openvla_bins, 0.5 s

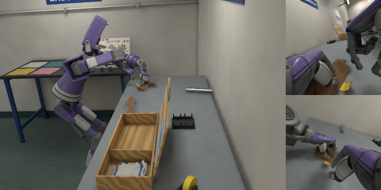R -98 -138 2282, 17 81 56, 89 12 -44, 5, tips 15 32 124, 16 61 125, 7 43 75, -10 40 66. L -6 -95 2278, -15 98 -10, -44 2 90, 7, tips 14 -31 124, 15 -61 125, 6 -44 75, -10 -41 66. Base. Camera 1628, -6 -93 -37

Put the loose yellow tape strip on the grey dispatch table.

122 130 88 130 108 120 14 128 128 128 128 128 128 128 128 128 128 128 128 124 121 129 128 128 128 38 131 123 128 128 128 128 128 128 128 128 128 128 128 128 128
